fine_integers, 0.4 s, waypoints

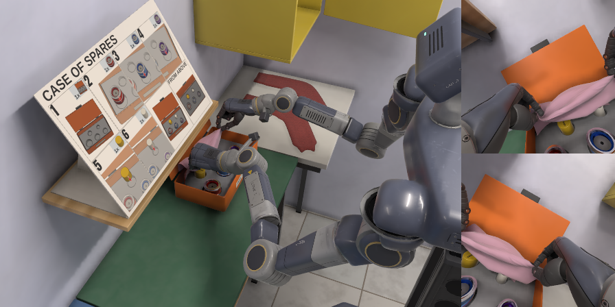R 637 -297 115, 45 21 -87, 89 0 46, 0, tips 15 42 123, 16 55 125, 6 45 63, -10 43 56, -22 42 51. L 636 -105 115, 45 -21 -87, -89 0 -46, 0, tips 3 -50 120, 18 -49 123, 6 -46 63, -11 -43 56, -22 -42 51. Base. Camera 152 847 1132, 27 -69 -68, -93 -38 1
63738,-29676,11471,19809,20758,7043,0,1486,4151,12307,1641,5534,12472,631,4487,6282,-1005,4291,5592,-2188,4167,5105,63647,-10501,11472,-19751,20772,-7128,0,342,-4985,11971,1781,-4891,12330,638,-4552,6344,-1051,-4309,5562,-2209,-4189,5091,0,0,0

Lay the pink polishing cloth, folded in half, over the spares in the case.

58801,-29560,9076,20274,20887,6678,0,1722,5894,11567,1917,3770,11699,627,4485,6266,-1017,4319,5573,-2121,4086,5129,58913,-10350,9052,-20016,21181,-6663,0,1694,-6165,11620,2010,-3552,11676,640,-4498,6261,-1074,-4342,5540,-2164,-4173,5117,-3,-2,3
